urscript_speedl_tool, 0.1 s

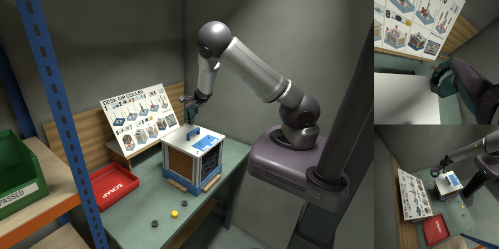R 21 482 978, 0 100 0, -41 0 91, 20, tips 15 28 124, 24 63 126, 7 63 126, -10 43 56, -22 42 51. Base. Camera 735, 0 46 89, 100 -1 0

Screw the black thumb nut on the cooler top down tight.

speedl(in_tool([0.003, -0.003, 0.004, 0.00, 0.00, 0.00]), a=5)
rq_move(243)
set_thumb([0.000, 0.000, 0.000])
set_index([0.000, 0.000, 0.000])
set_middle([0.000, 0.000, 0.000])
set_ring([0.000, 0.000, 0.000])
set_little([0.000, 0.000, 0.000])
set_base([0.000, 0.000, 0.00])
